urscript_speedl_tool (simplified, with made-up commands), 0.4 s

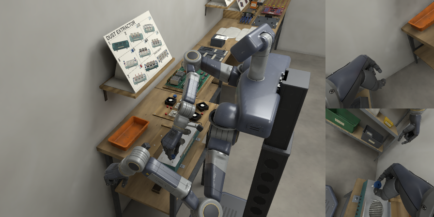R 39 972 930, 1 100 0, -67 0 -74, 11, tips 15 27 124, 15 61 126, 7 45 63, -10 43 56, -22 41 51. L -184 911 723, 0 100 -1, 89 -1 -45, 11, tips 15 -29 125, 15 -65 126, 7 -44 74, -10 -40 66, -21 -39 60. Base. Camera 1064, -1 59 80, 100 1 0

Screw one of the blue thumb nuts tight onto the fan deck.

right: speedl(in_tool([0.007, 0.006, 0.012, 0.01, 0.00, -0.02]), a=5)
right: rq_move(255)
right: set_thumb([0.000, 0.000, 0.000])
right: set_index([0.000, 0.000, 0.000])
right: set_middle([0.000, 0.000, 0.000])
right: set_ring([0.000, 0.000, 0.000])
right: set_little([0.000, 0.000, 0.000])
left: speedl(in_tool([0.000, 0.000, 0.000, 0.00, 0.00, 0.00]), a=5)
left: rq_move(228)
left: set_thumb([0.000, 0.000, 0.000])
left: set_index([0.000, 0.000, 0.000])
left: set_middle([0.000, 0.000, 0.000])
left: set_ring([0.000, 0.000, 0.000])
left: set_little([0.000, 0.000, 0.000])
set_base([0.000, 0.000, 0.000])
